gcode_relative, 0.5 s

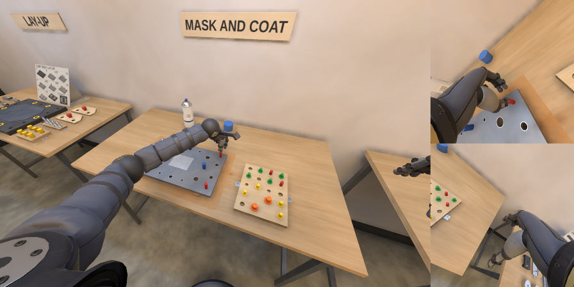R 456 -371 279, 0 0 -100, 100 0 0, 96, tips 15 -12 123, 21 106 124, 4 106 125, -13 107 122, -28 104 102. L 674 162 70, 1 -1 -100, -100 8 -1, 19, tips 14 -30 124, 24 -64 125, 7 -64 126, -10 -40 66, -21 -39 60. Base. Head 18 41. Camera 125 25 596, 72 23 -66, 31 -95 0

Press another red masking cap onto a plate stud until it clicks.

T2 G91 G1 X-9.0 Y-25.7 Z45.3 A0.1 B0.0 C-1.0 S18.7
T2 M100 (thumb) 1.1 0.0 0.8
